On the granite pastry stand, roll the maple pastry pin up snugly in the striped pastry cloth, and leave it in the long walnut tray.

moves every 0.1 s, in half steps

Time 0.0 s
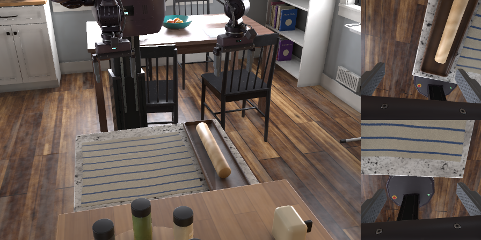C528 R445621557500600500406500465110e374536564 L546615553500600500406500465110e554529626

R499498502 L499498504
B503499498
B510496495
L498500499 B519491490
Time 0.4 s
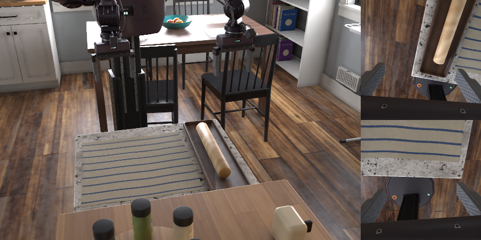C528 R444621555500600500406500466110e373536563 L545615550500600500406500466110e554529624

B527487484
B534484480
B539483478
B540482478
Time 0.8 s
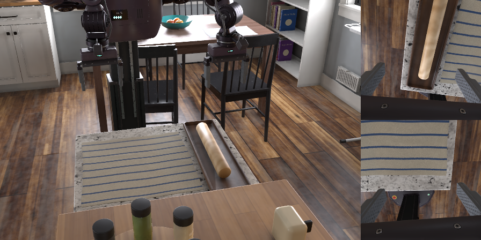C528 R436622536500600500404500472110e366536551 L535616525500600500404500472110e549529601

B539482478
B536483480
B531486482
R499498506 B523490486
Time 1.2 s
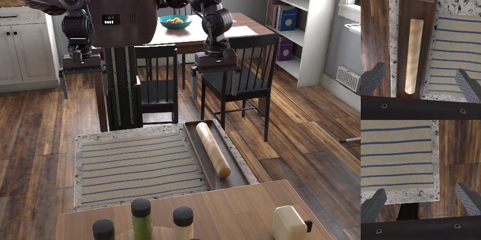C528 R426621521500600500402500478110e357536539 L525615504500600500402500478110e544529578

B514494492
hold
hold
hold
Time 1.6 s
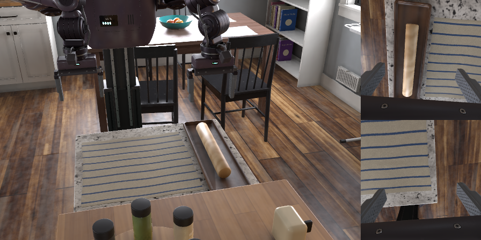C528 R425621519500600500402500479110e355536537 L524615502500600500402500479110e543529573

hold
hold
hold
hold
